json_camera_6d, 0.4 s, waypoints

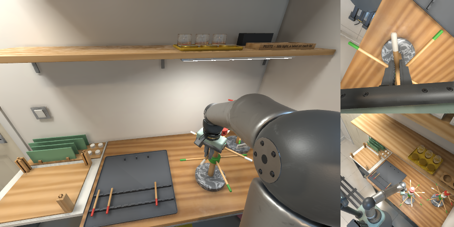R 170 186 617, 5 83 56, -75 -34 57, 9. Base. Head -9 30. Camera 724, 0 -86 -51
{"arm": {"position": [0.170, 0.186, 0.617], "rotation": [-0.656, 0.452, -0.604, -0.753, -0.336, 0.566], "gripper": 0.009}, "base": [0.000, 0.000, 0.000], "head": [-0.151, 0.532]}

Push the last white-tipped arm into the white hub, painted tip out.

{"arm": {"position": [0.171, 0.187, 0.615], "rotation": [-0.625, 0.465, -0.627, -0.779, -0.316, 0.542], "gripper": 0.000}, "base": [0.000, 0.000, 0.000], "head": [-0.151, 0.532]}
